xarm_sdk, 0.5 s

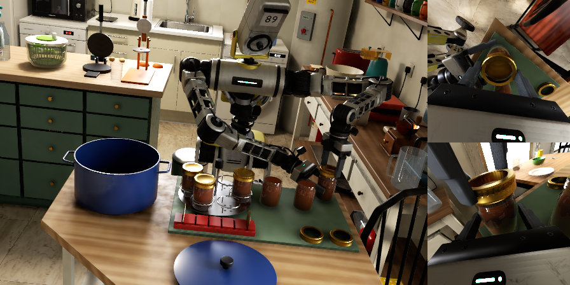R 362 315 59, 54 81 -22, 83 -56 0, 82. L 363 316 129, 0 0 -100, 92 40 0, 72. Base. Camera 1859 -167 817, -92 4 -39, -1 99 12
right.set_servo_cartesian([362.2, 315.2, 58.9, 179.5, -77.5, 56.6])
right.set_gripper_position(630)
left.set_servo_cartesian([363.1, 316.4, 129.1, -179.8, 0.2, 113.4])
left.set_gripper_position(556)
base.move(0.0, 0.0, 0.0)

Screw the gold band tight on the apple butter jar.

right.set_servo_cartesian([362.1, 315.2, 58.9, 179.5, -77.6, 56.6])
left.set_servo_cartesian([362.8, 316.3, 113.8, -179.9, 0.2, 113.5])
left.set_gripper_position(493)
